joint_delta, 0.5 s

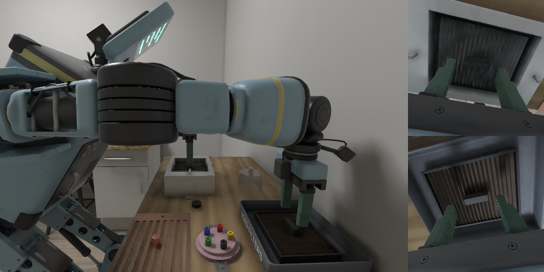R joints 129 37 -99 63 -83 87 -153, 651 -316 865, 0 0 -100, -1 -100 0, 58. L joints 139 14 -99 106 104 -80 88, 430 -3 894, 1 -1 -100, -3 -100 0, 58. Torso joints 323. Base. Camera 424 -684 1093, 8 98 -18, 100 -8 2

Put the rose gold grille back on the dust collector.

R561615509726512545616495 L535668494601516472434497 B500500500
